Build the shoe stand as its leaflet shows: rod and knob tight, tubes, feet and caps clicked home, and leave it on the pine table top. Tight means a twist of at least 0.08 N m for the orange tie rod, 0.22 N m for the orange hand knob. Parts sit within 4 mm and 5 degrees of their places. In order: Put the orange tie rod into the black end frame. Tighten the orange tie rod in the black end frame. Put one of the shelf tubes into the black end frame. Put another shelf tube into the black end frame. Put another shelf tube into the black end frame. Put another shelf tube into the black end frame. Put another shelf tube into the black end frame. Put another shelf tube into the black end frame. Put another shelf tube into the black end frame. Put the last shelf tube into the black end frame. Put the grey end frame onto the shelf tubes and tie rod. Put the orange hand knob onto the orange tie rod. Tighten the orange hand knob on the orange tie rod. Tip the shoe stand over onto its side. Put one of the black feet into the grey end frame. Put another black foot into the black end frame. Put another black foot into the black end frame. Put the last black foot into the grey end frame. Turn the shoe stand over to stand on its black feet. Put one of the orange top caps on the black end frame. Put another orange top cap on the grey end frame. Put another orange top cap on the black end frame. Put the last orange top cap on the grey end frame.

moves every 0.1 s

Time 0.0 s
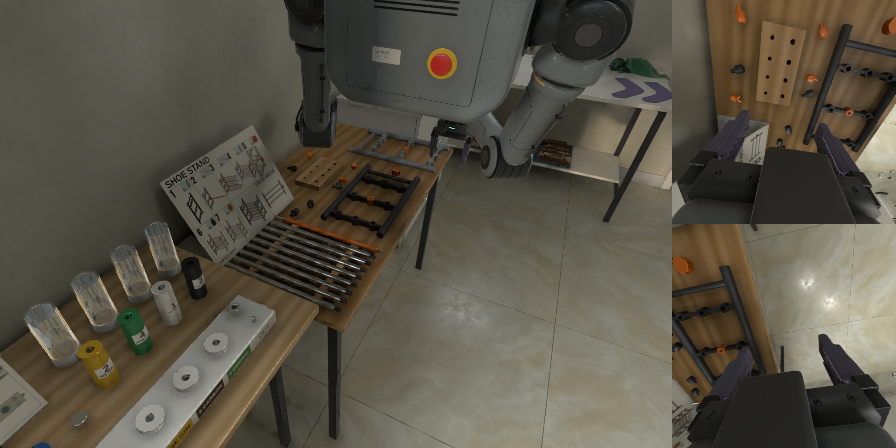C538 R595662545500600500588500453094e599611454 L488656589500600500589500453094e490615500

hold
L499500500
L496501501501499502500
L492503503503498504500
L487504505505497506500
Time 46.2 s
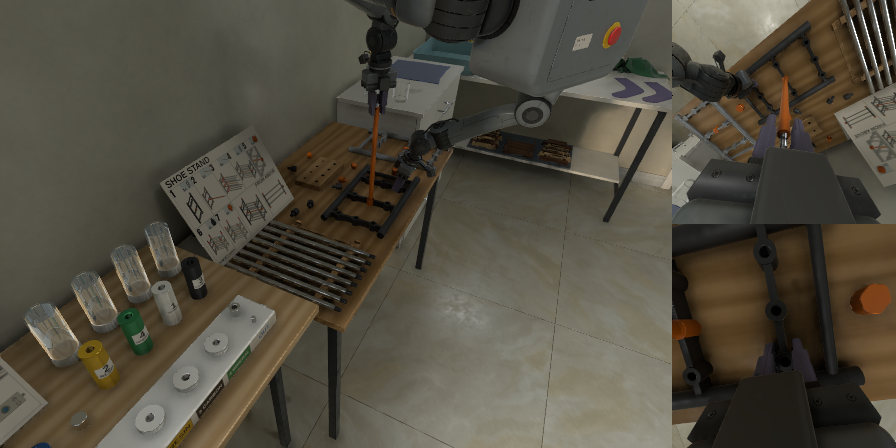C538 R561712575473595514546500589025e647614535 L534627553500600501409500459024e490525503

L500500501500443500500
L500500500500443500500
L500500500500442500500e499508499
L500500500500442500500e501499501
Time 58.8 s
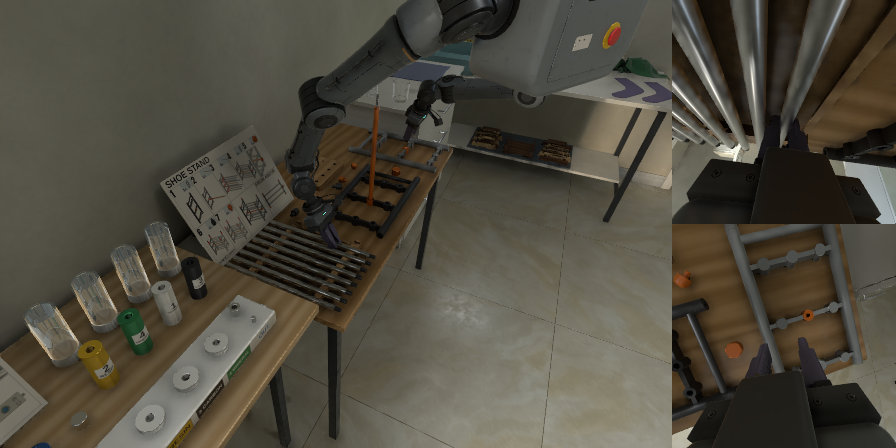C538 R578682628485593533556481580040e652607554 L502711492545586477547499588015e494587473

L500488500
L500476501
L499474504502501500500
L502480509506504498500
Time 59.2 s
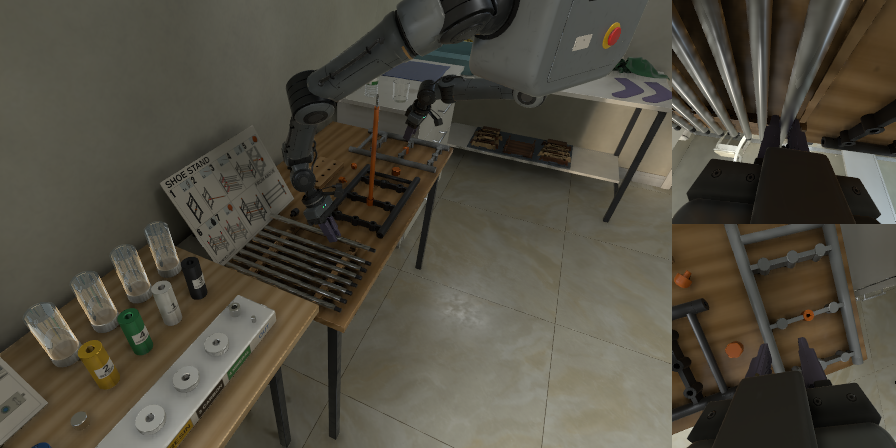C538 R578682628485593533556481580040e652607554 L502703492544587478547498588015e487582468

L506485523514510496500
L508487538522515495500
L508486548528519495500e492488498
L508485552531521497500e493489500
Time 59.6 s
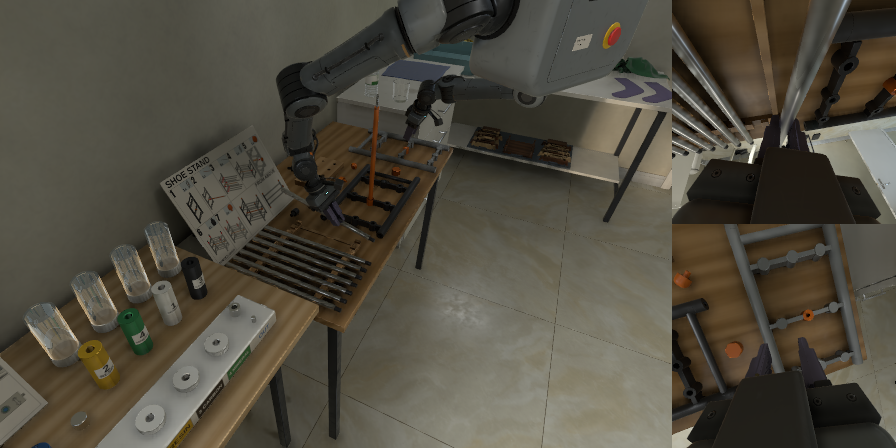C538 R578682628485593533556481580040e652607554 L506697507548588495564470571015e483576465

L507483553532522499500e494491501
L506479554531521501500
L503474554530520503500
L502471554529519504500
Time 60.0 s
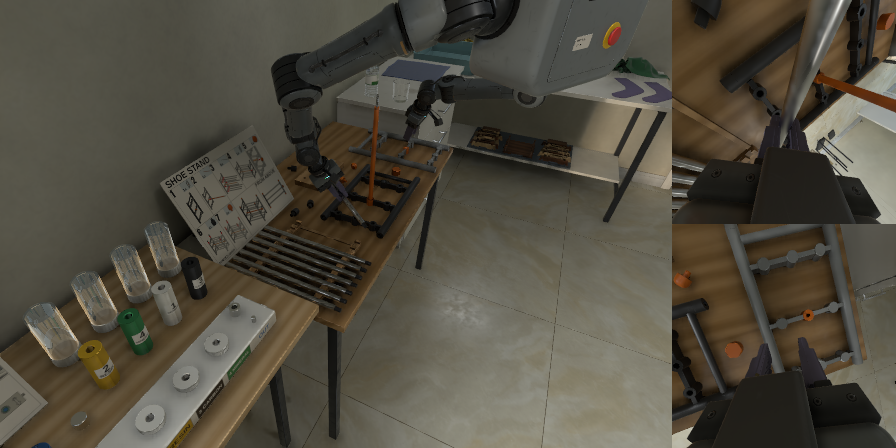C538 R578682628485593533556481580040e652606554 L508687531549585520581447525015e481572466

L505469554528517506500
L509469554527515507500
L515474553526513508500
L521479553526511509500e504502511
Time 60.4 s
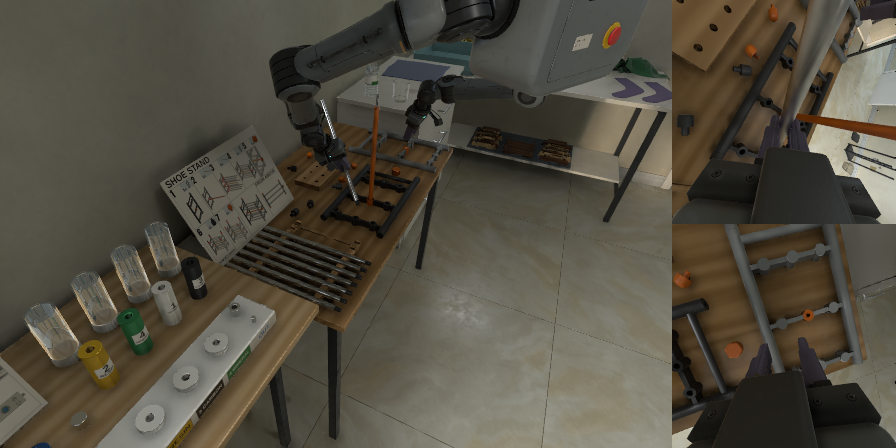C538 R578682628485593533556481580040e652606554 L513674555549577542587454483015e480570468

L527484552527509510500e508508513
L530489551526508510500
L532495547525506510500
L532499544523503510500
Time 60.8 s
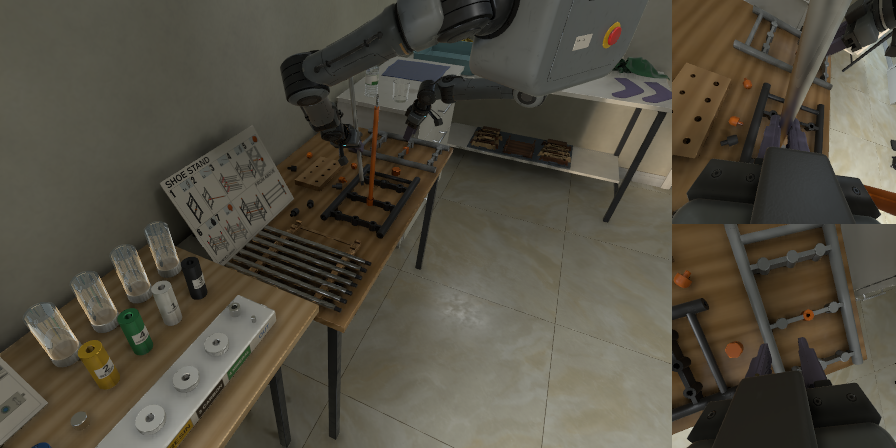C538 R578682628485593533556481580040e652606554 L525669578545562564588480458015e486576475

L527502534518502509500
L520505524513501507500
L512507515508500504500
L508507508505500502500
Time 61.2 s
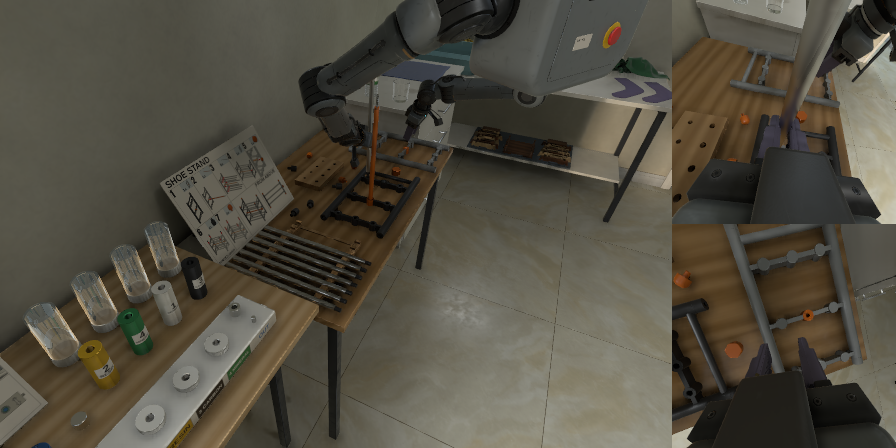C538 R578682628485593533556481580040e652606554 L535670589541552575588498453015e495584481

L503505503
Le501499503
hold
hold
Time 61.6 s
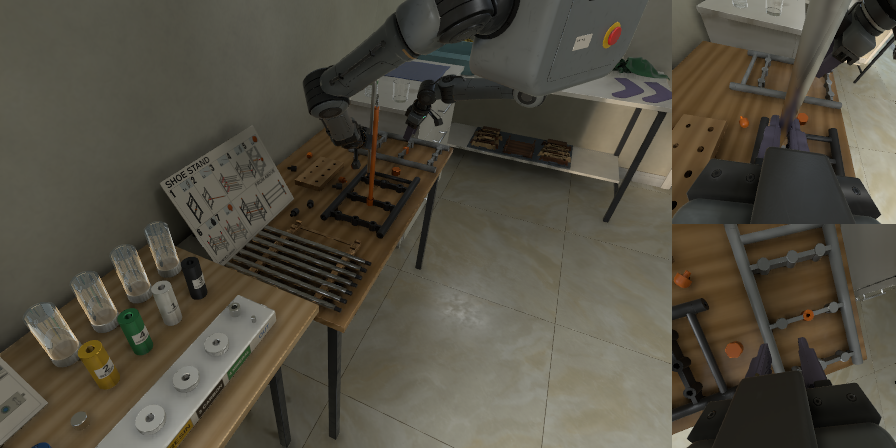C538 R578682628485593533556481580040e652606554 L536672590540551576588500453015e496585482

hold
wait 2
L500503501
L500507501
L500511500
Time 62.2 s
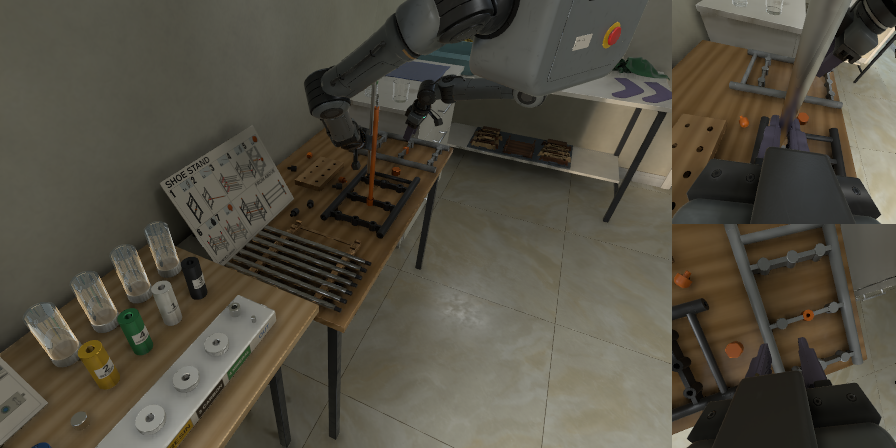C538 R578682628485593533556481580040e652606554 L536673590540551576588500453015e497586482

L500513499
L500514498
L500514497498500501500
L500514495497500501500
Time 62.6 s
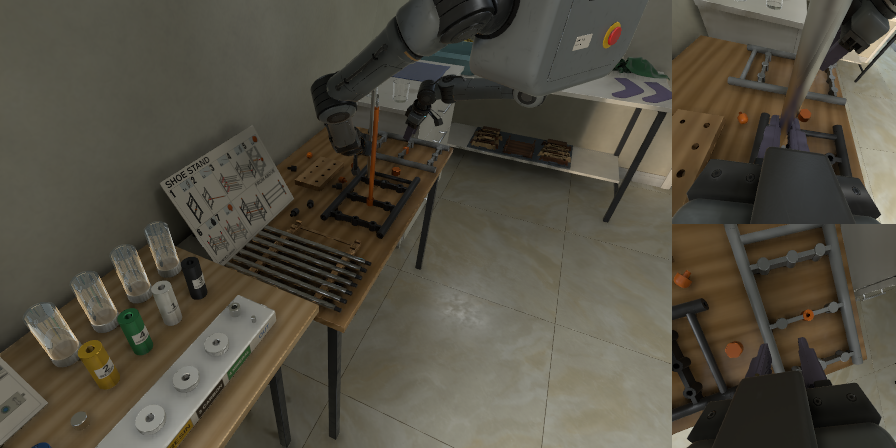C538 R578682628485593533556481580040e652606554 L536678590540551576588500453015e501588483

L499518491496500501500
L500519489
hold
hold
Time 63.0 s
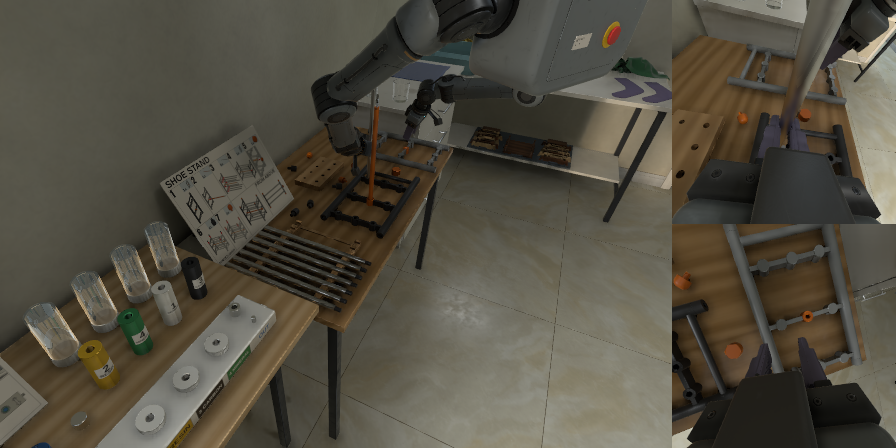C538 R578682628485593533556481580040e652606554 L536678590541550576588500453015e501589483

hold
hold
L500509495497500501500
L500501500500500501515
L500500501
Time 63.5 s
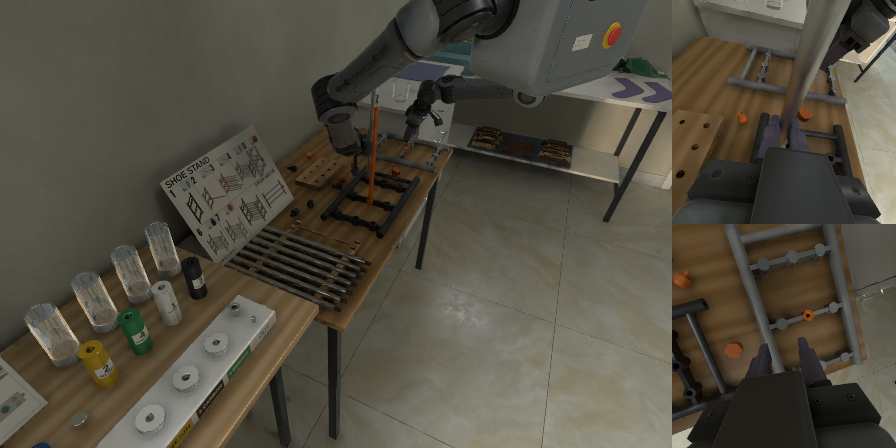C538 R578683628485593533556481580040e652607554 L536678590540550576588500453015e501589483

L500499501500500500500
hold
hold
hold
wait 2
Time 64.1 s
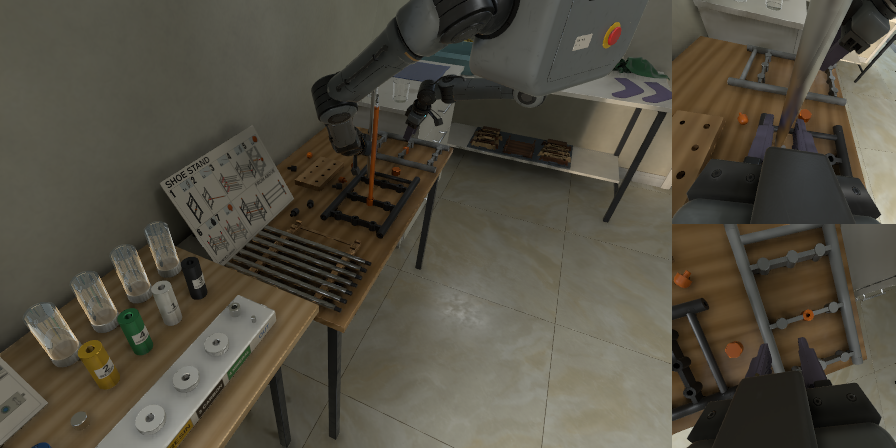C538 R578682628485593533556481580040e652606554 L536678591541550577588500453030e501589483

L494498489
L489495478499500500494
L485496472497500499500e479489480
L485498471495499496500e480488481
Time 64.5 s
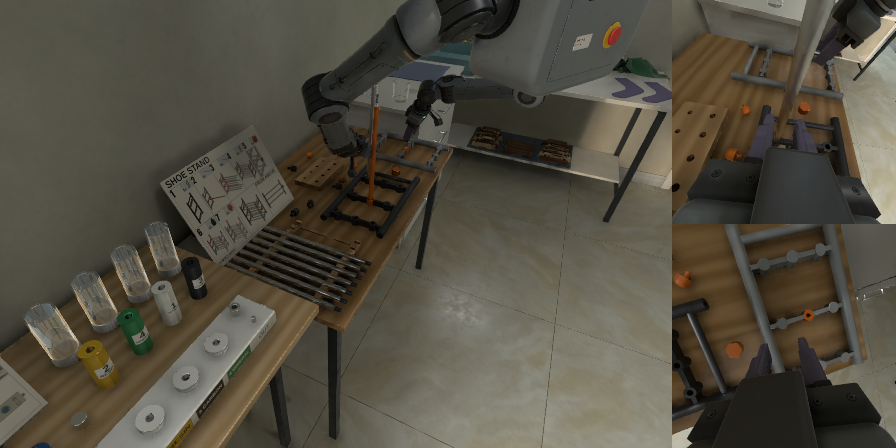C538 R578682628485593533556481580040e652606554 L533677584540551576588500453030e495586477

L482503464488496491500e479486479
L479507456479495487500
L477510453474493485500
L477512452472491485500
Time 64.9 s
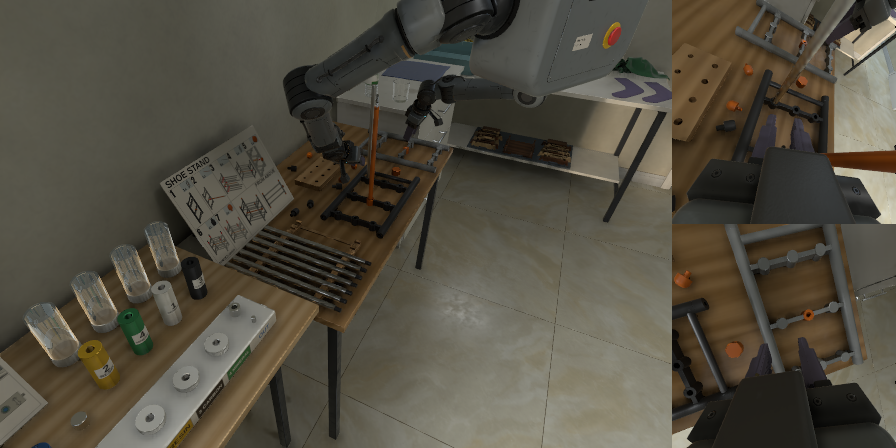C538 R578682628485593533556481580040e652607554 L522679564545564563589472465024e485579468

L479514450471489486500
L480515449470488487500
L480516449470487489500
L481516448470486491500e495492498
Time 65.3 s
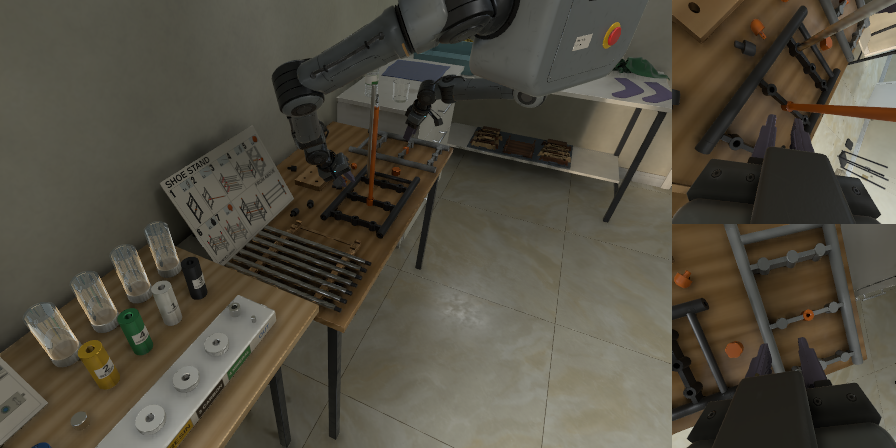C538 R578682628485593533556481580040e652607554 L513685542549578539585447501024e481575462

L483517447469486493500
L482516447469485494500
L483515447469483496500
L483514447469481499500
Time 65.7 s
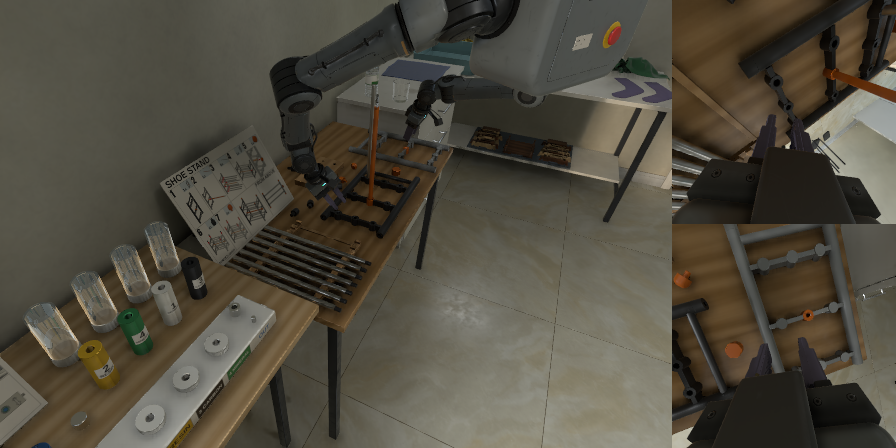C538 R578682628485593533556481580040e652606554 L505692518550586513574451545024e481574462

L482513448469480501500
L481512450469481503500
L482511454471482504500
L486511460474483505500e508508513
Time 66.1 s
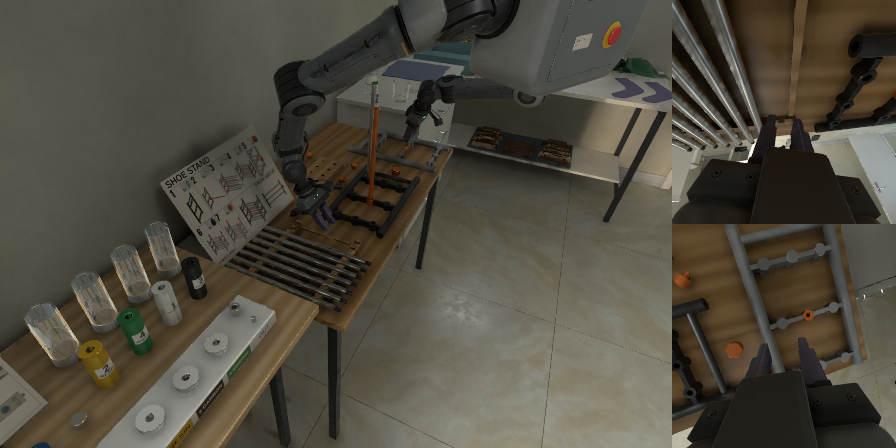C538 R578682628485593533556481580040e652606554 L496697496546588487556483581024e483577464

L492510472482489504500
L497508486491495503500
L500505494
hold
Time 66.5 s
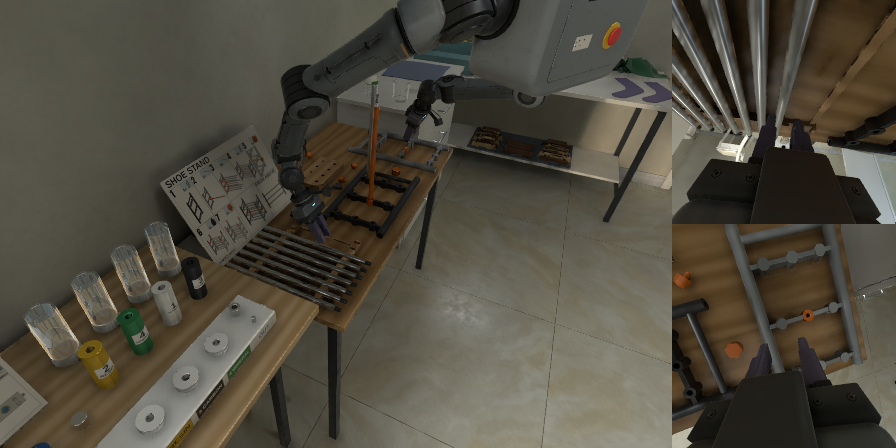C538 R578682628485593533556481580040e652607554 L494701488544587476547500588024e485579467

L499500500500500500500
hold
L500500501
hold
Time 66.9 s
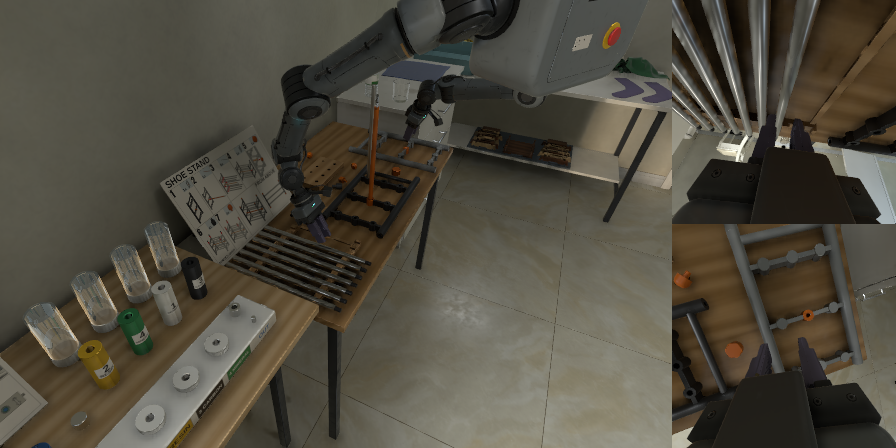C538 R578682628485593533556481580040e652607554 L494701488544587476547500588024e485579467

hold
hold
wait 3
L503509495
L507517491
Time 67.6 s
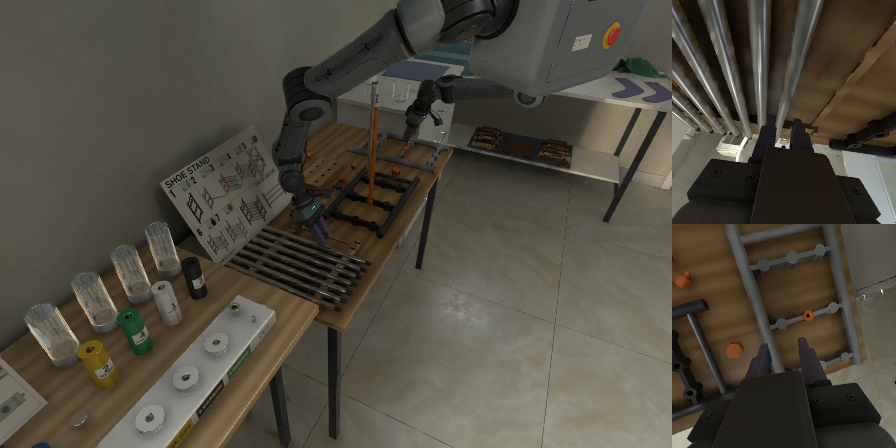C538 R578682628485593533556481580040e652607554 L495704487544587476547500588024e486580467

L510519491
L509517494
L506512497
L504508498500499500476
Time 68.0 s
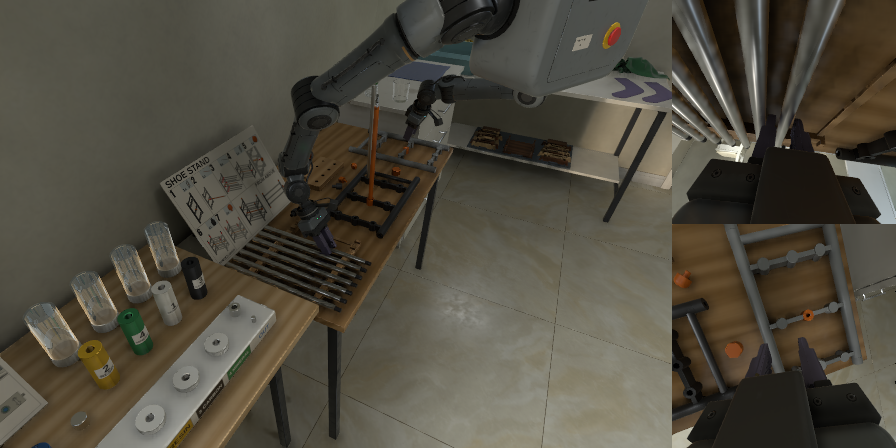C538 R578682628485593533556481580040e652607554 L498710484544586476547500588024e490585468

L501505499
L501502499
hold
L500500500
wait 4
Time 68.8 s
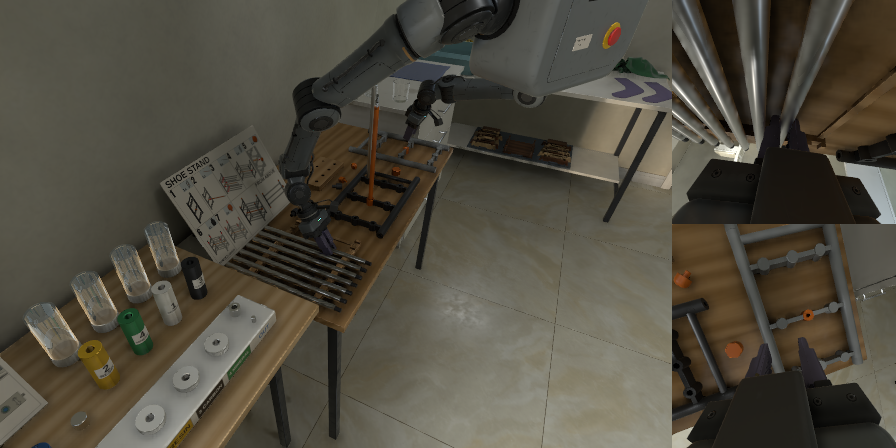C538 R578682628485593533556481580040e652607554 L499711484545586477546500589015e491586468

L500487500
L500475501501501500500
L499474503503502500500
L502479508505504498500
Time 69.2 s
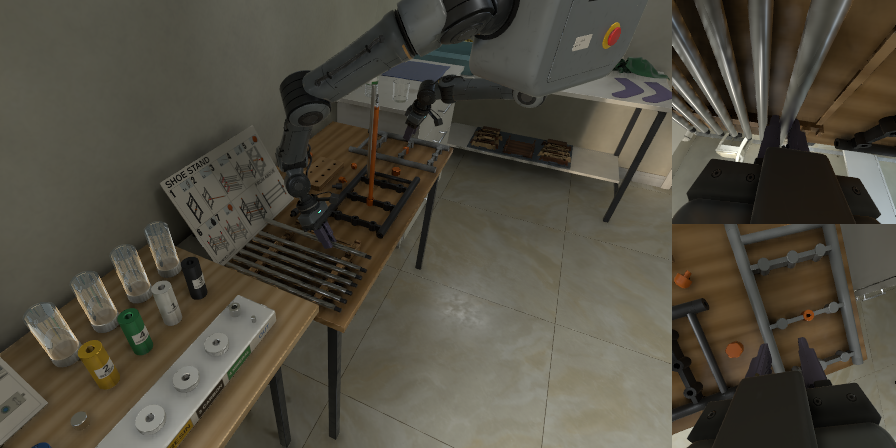C538 R578682628485593533556481580040e652607554 L498703485544587478547498588015e484580462

L506482520514509496500
L509482533524515495500e487482486
L510481540529519495500
L513481544533520496500
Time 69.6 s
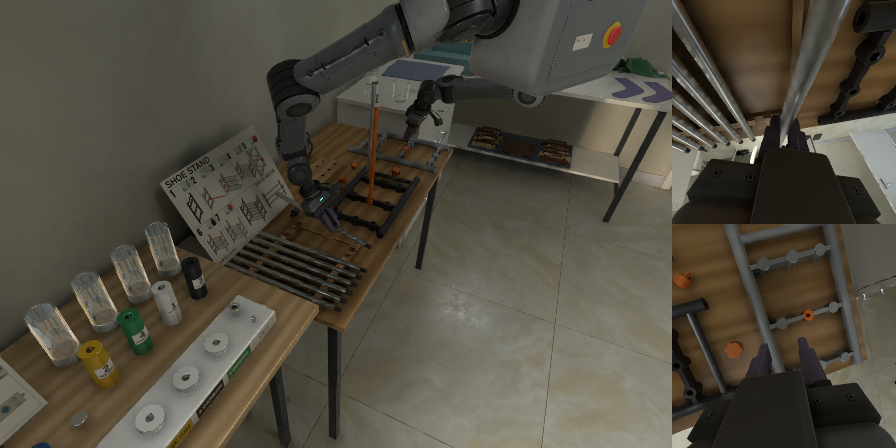C538 R578682628485593533556481580040e652606554 L502695498547588496564469571015e479573456

L515479544534520499500
L516477543534519502500
L517475543534517504500
L518472542534515505500
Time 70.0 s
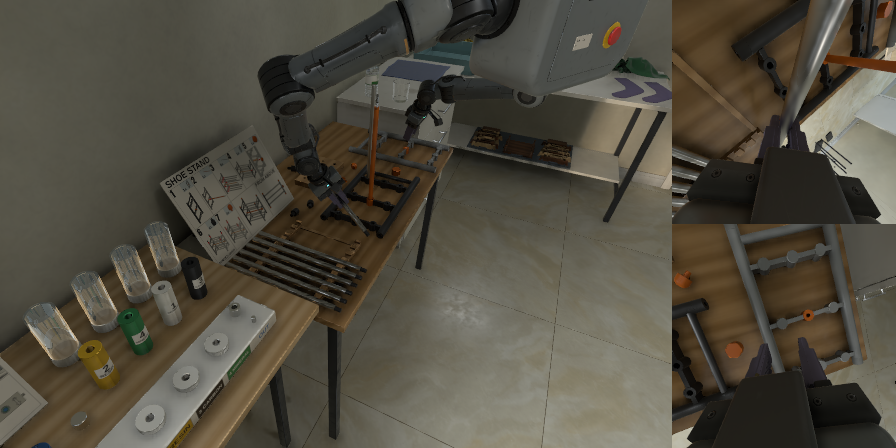C538 R578682628485593533556481580040e652606554 L510684517549583526579445526015e477569449

L516472543533514508500
L515473546532514510500e499499498
L513475549532513512500e501502505
L511477550531513515500
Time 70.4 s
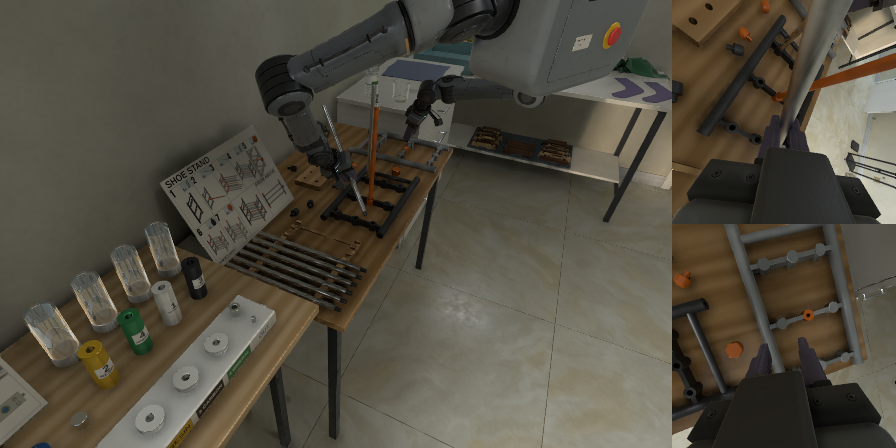C538 R578682628485593533556481580040e652606554 L516672537547569554588456481015e477569447

L510482550530512517500
L509488548528510518500
L507498538522507515500
L504506526515504511500
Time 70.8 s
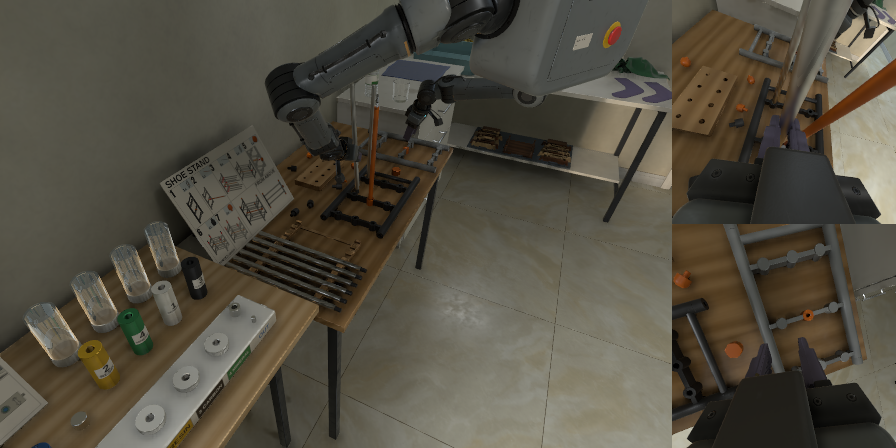C538 R578682628485593533556481580040e652606554 L521667557542554573589492455015e480575454

L502511514509502506500
L501512506504501503500
L500508501
hold
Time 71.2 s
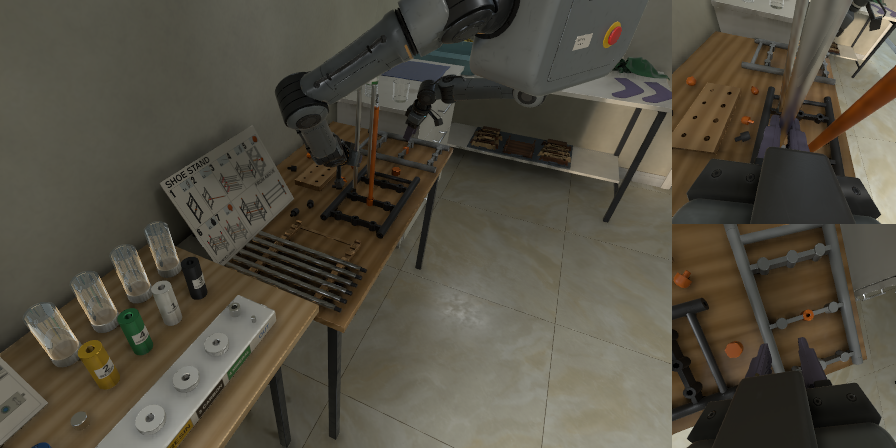C538 R578682628485593533556481580040e652606554 L521671561540550577588501453015e484580457

L499500500
hold
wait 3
L499502501500500499500
L498505501
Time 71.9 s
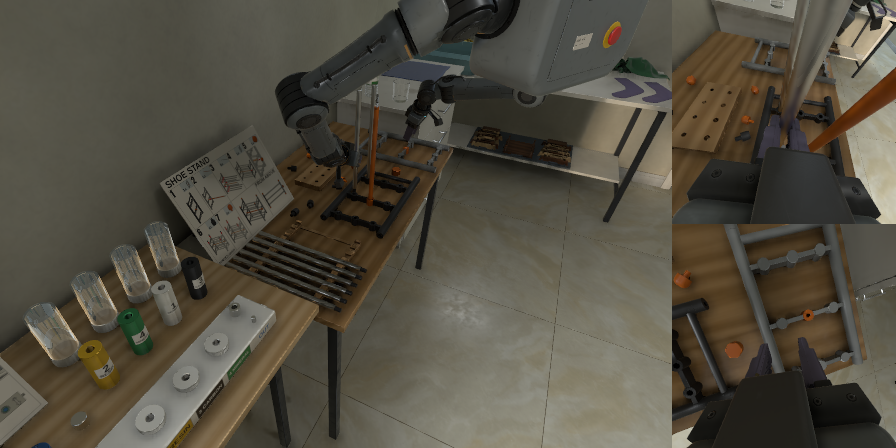C538 R578682628485593533556481580040e652606554 L521672562540550577588500453015e484580457

L499508501
L500509500
L500511500
L500513499499500500500
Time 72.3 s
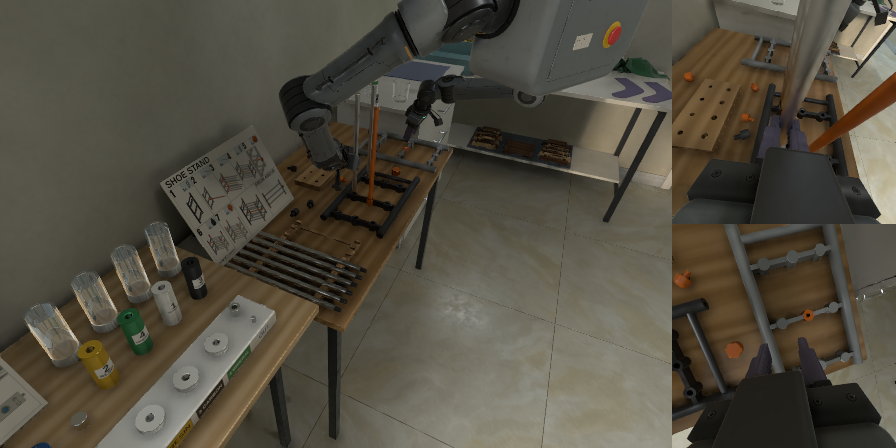C538 R578682628485593533556481580040e652606554 L521676562541550576588500453015e486583459

L501512498
L500511496498499500500e502502505
L500513494497500500500e501501504
L501517491495500501500
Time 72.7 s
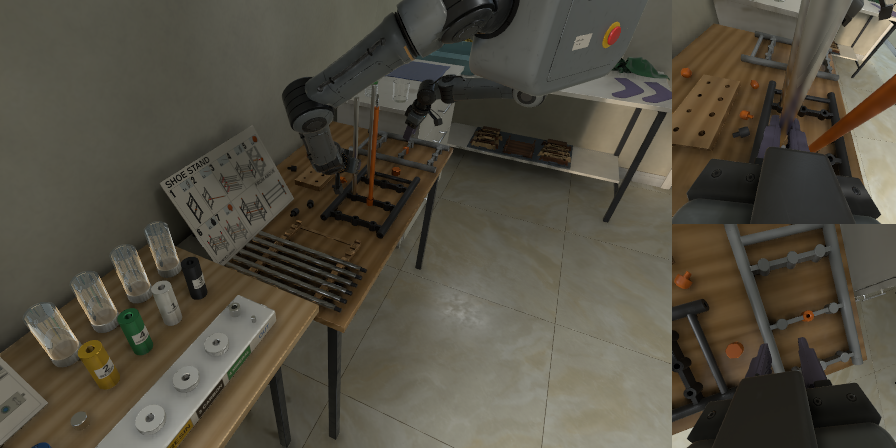C538 R577682628485593533556481580040e652606554 L520678562541550576588499453015e487584460

L502517490
hold
hold
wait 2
L501509495497500501500
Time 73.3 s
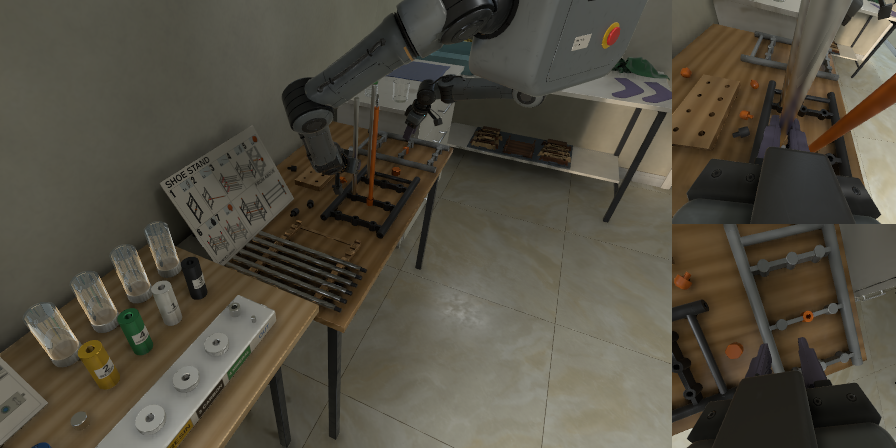C538 R577682628485593533556481580040e652607554 L520678562541550576588499453015e487584460

L500502499499500500515
L500500500500500500500
hold
hold
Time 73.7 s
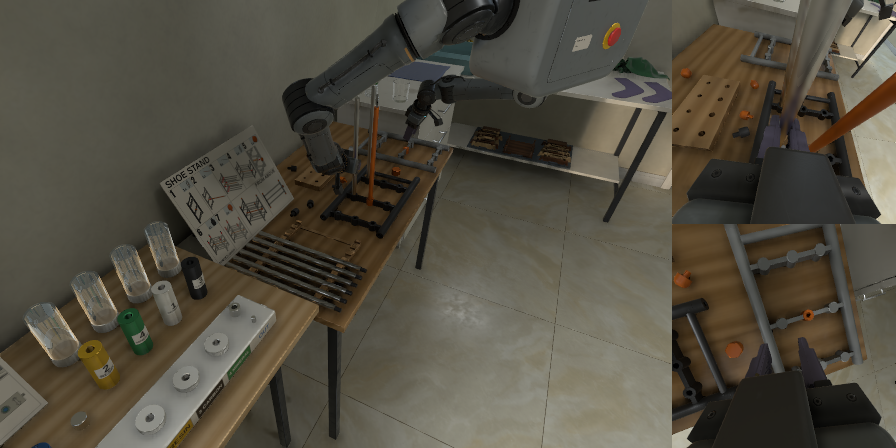C538 R578682628485593533556481580040e652607554 L520678562541550577588500453015e487584460

hold
hold
hold
hold
L494497489
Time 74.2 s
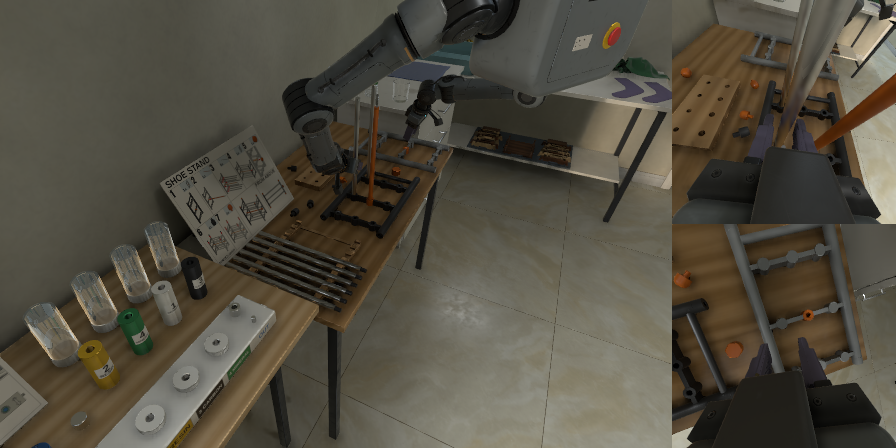C538 R578682628485593533556481580040e652607554 L520678561541550577588499453030e487584460

L489495478500500499494
L487496473497500498500
L488499474494499495500
L488506471486496490500
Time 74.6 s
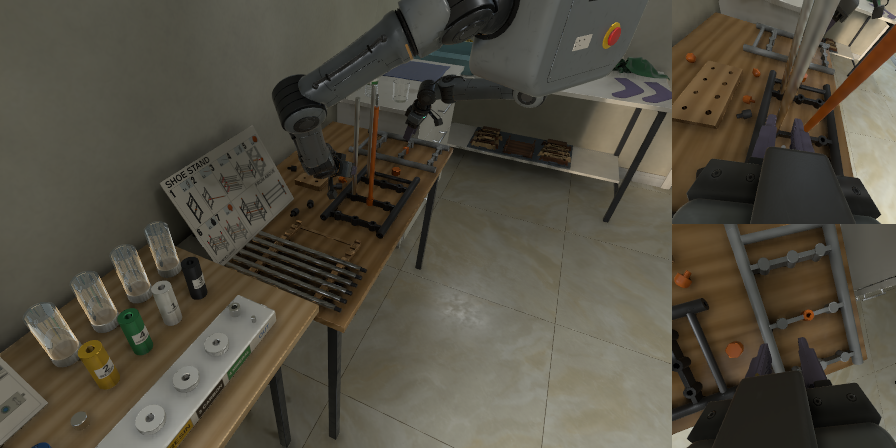C538 R578682628485593533556481580040e652607554 L515677551542552574589494454024e483580452

L489513464477493485500
L488516460470490482500e491485495
L487518458467488482500e493487499
L486520456466486484500e495491501
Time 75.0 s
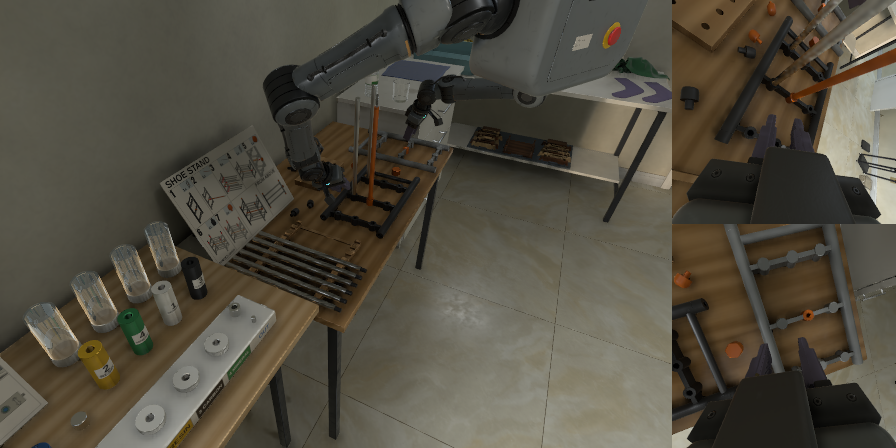C538 R578682628485593533556481580040e652606554 L509684532548570552587453484024e479574449

L487522455466485486500
L486521455466484489500
L485520454465484491500
L484518454465483494500
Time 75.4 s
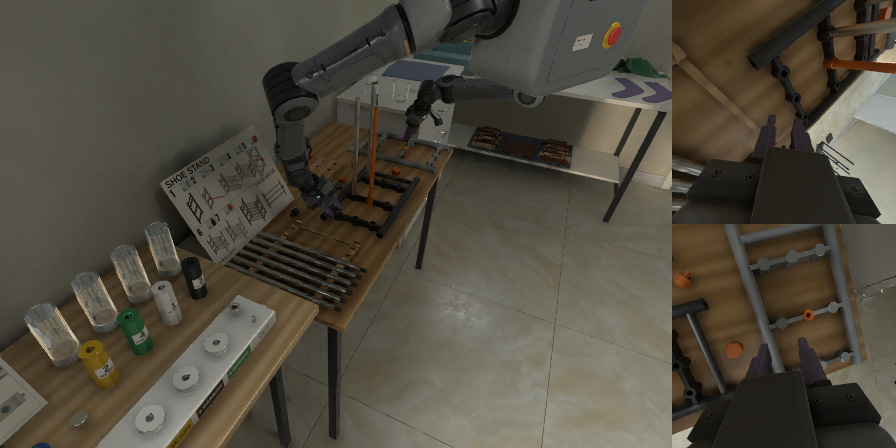C538 R578682628485593533556481580040e652607554 L502693511551583524576444533024e479573451

L483515455464482497500
L481512454464480500500
L480510456465480502500
L482508458467481504500e506506522
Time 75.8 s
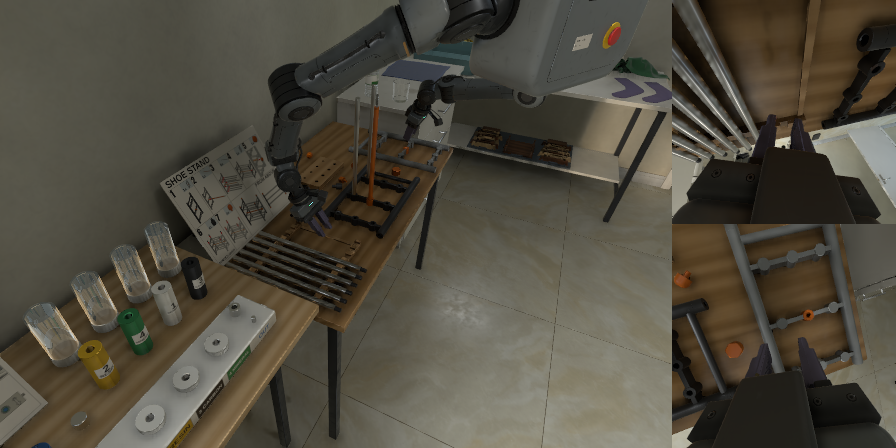C538 R578682628485593533556481580040e652607554 L493698491548588493558475577024e480575456

L485507464471484505500
L490507475480489505500
L497507486489494503500
L500505494
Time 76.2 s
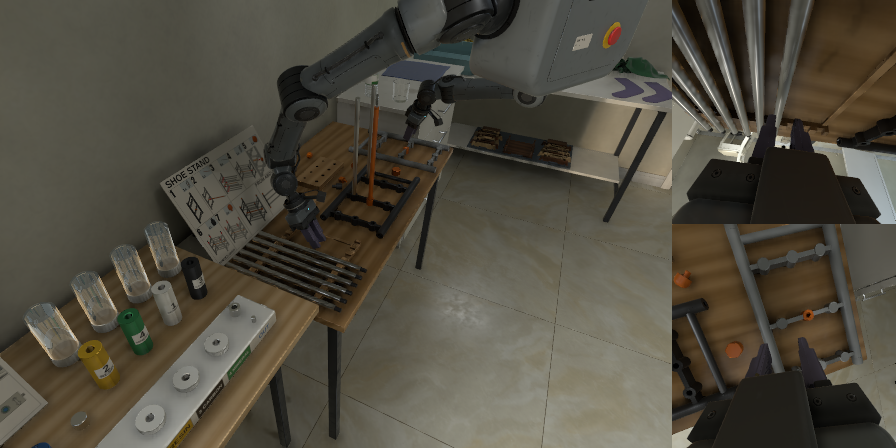C538 R578682628485593533556481580040e652606554 L490701481545586477546499589024e484578463

L500502498
hold
L500500500
hold
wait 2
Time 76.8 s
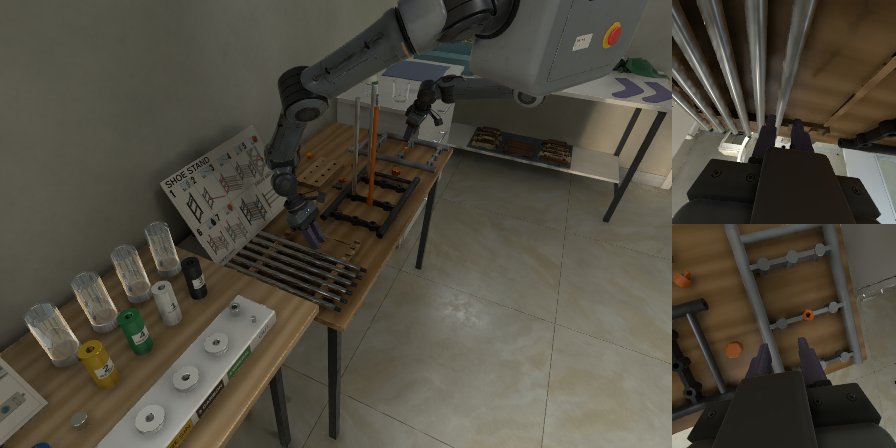C538 R578682628485593533556481580040e652606554 L490701481545586477547499588024e484579463

L504508495500500501500
L508517490
L511519490
L509516494
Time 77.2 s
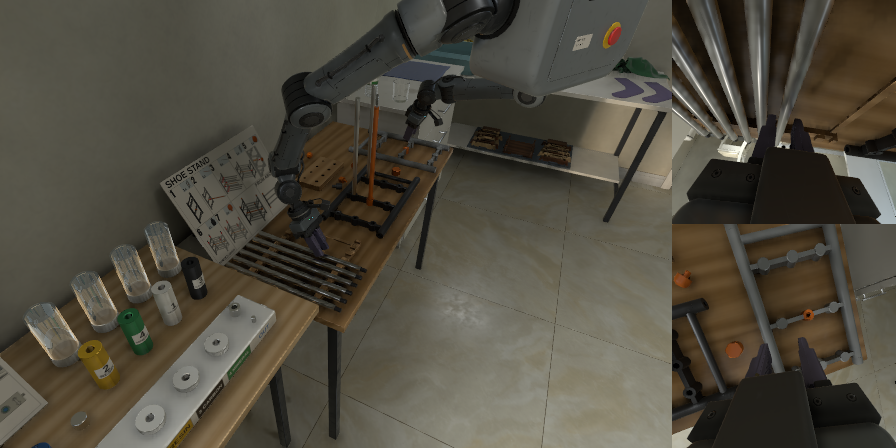C538 R578682628485593533556481580040e652606554 L492706478544587477547500588024e486582463

L505512497
L504509498500500500476
L502505499
hold
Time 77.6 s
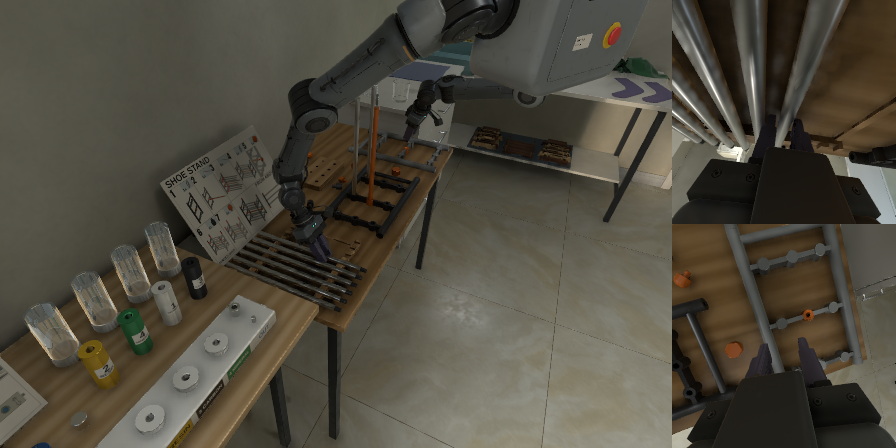C538 R578682628485593533556481580040e652606554 L495711477544587477547500589024e489585464

L500500500
hold
hold
hold
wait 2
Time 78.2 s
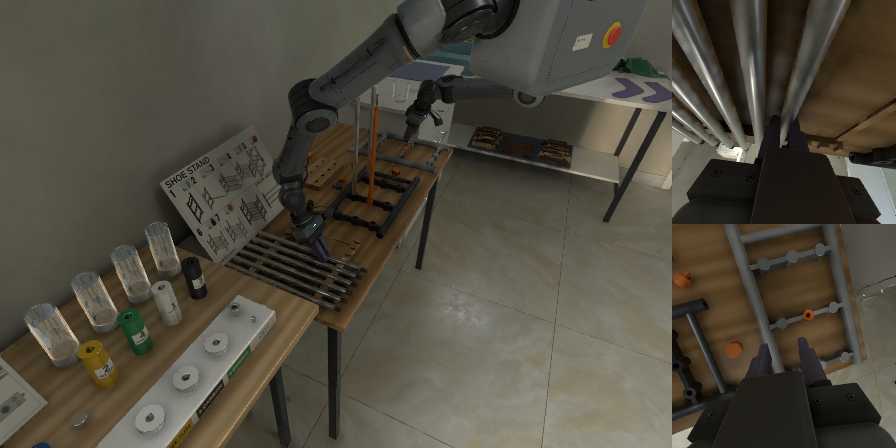C538 R578682628485593533556481580040e652606554 L495711477544587477547500588015e489585464

L500487500
L500474500
L498472502502501500500
L501476507506503498500
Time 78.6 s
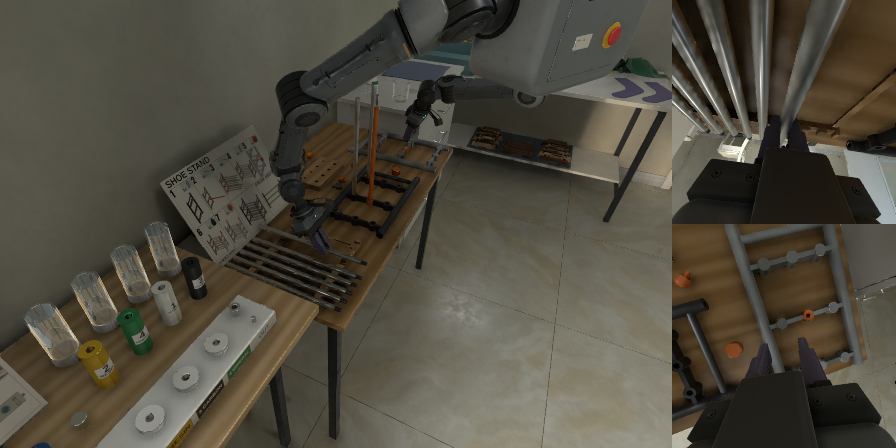C538 R578682628485593533556481580040e652606554 L495702477544587478547499588015e483579457

L505480518516509496500
L507483529527514494500e488480478
L509484535532517495500
L511483539535519498500
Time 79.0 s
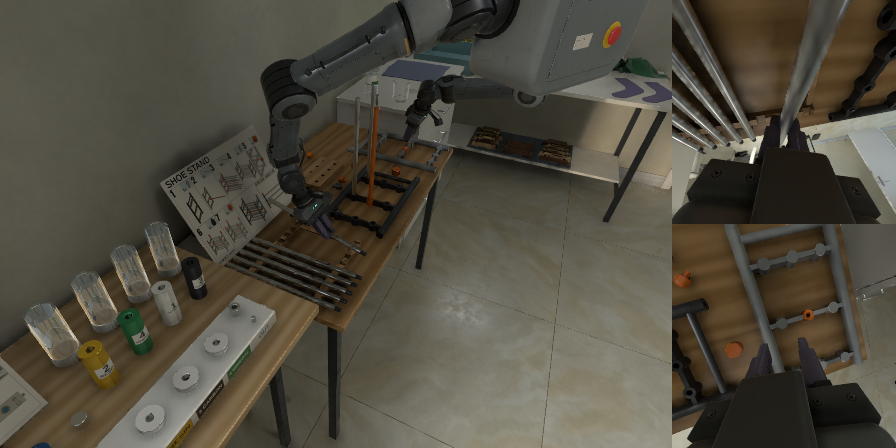C538 R578682628485593533556481580040e652606554 L498694489548588500562467571015e478571448

L513480541536519501500
L514476541536519503500
L513473542536519506500
L512472541535518508500
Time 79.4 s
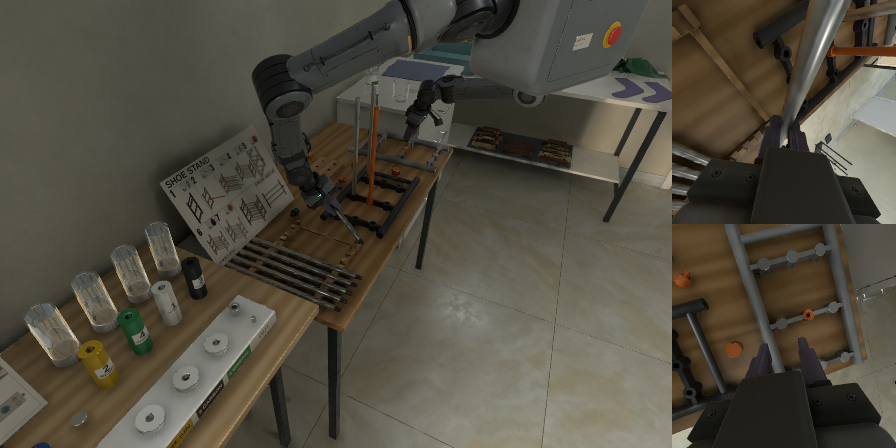C538 R578682628485593533556481580040e652606554 L504684507549581532579443523015e476566439

L508473538535517511500
L505473537536517515500e499496491
L502476534536516518500e500499494
L499479532535514519500e503505497
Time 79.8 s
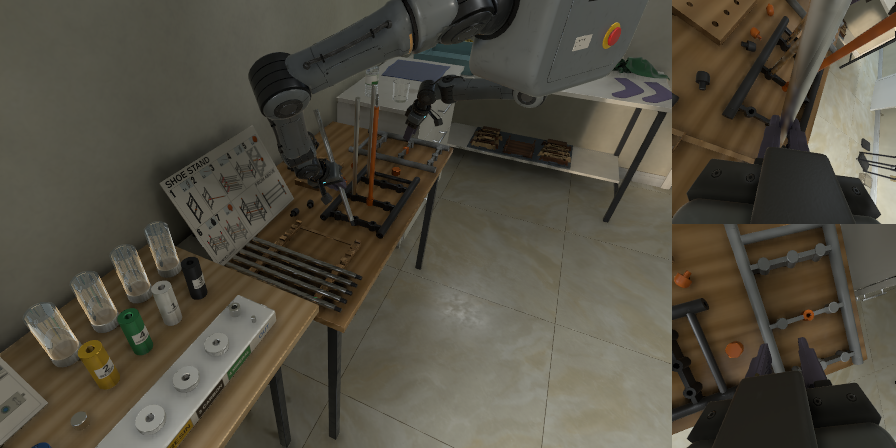C538 R578682628485593533556481580040e652607554 L507672523545566560589463474015e476565435

L497488526530511519500
L497497521524508517500
L499504513515505511500
L499508505507502505500
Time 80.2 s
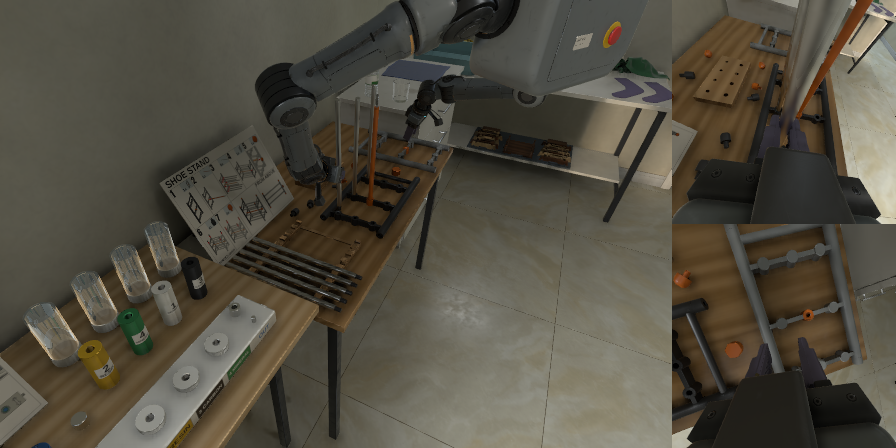C538 R578682628485593533556481580040e652606554 L506670533541551576589498454015e478570436

L499506501
L500503500
hold
hold
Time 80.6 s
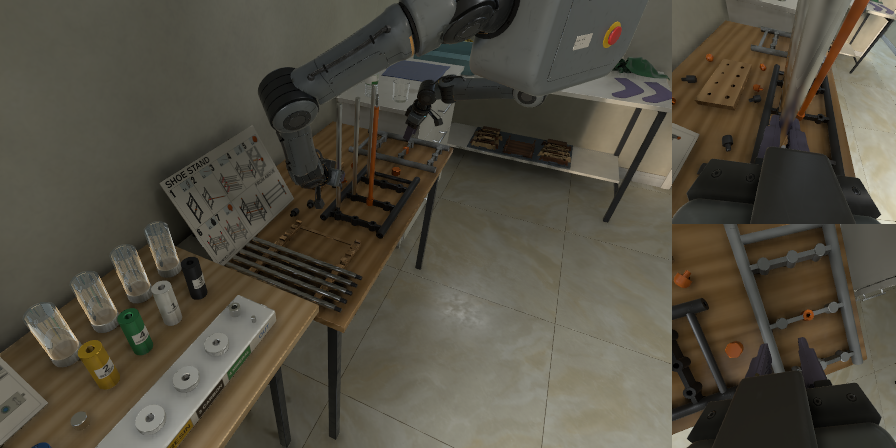C538 R578682628485593533556481580040e652606554 L506672533540550577589500454015e479572437

hold
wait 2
L499503499
L499507499
L500510500
